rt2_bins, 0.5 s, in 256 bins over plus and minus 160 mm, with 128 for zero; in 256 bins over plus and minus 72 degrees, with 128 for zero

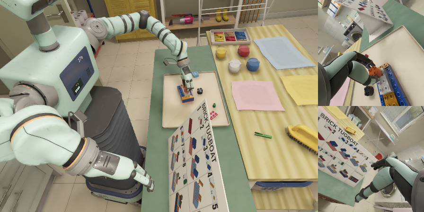R 429 -361 352, -1 0 -100, 100 0 -1, 81, tips 13 -10 103, 18 89 104, 3 90 105. L 484 235 81, 0 0 -100, -60 80 0, 25, tips 13 -20 104, 20 -58 105, 5 -58 105. Base. Camera 570 -484 748, -23 64 -74, 97 22 -11

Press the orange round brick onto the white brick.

0 128 128 128 128 128 128 0 128 128 128 128 128 128 128 128 128 127 127 123 126 128 125 222 128 128 128 128 128 128 128 128 128 128 128 128
